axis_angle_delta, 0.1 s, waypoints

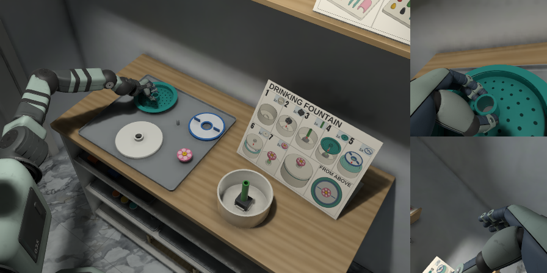R 445 -334 341, 54 83 16, 83 -55 4, 81, tips 13 -10 103, 18 89 104, 3 90 105, -11 90 102. L 394 722 32, 52 -3 -86, -5 -100 0, 26, tips 13 -19 104, 20 -58 105, 5 -58 105, -8 -34 52. Camera 503 -506 1193, 5 65 -76, 100 -8 0

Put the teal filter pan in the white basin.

right position: 0.0 0.0 0.0; rotation: 0.96 -0.27 0.00 0.1
left position: 0.1 -0.2 3.2; rotation: -0.91 -0.38 0.19 0.5; gripper: 1.1; thumb: 0.1 -1.5 -0.4; index: -0.1 0.6 -0.2; middle: 0.0 0.9 -0.3; ring: 0.0 0.0 -0.1
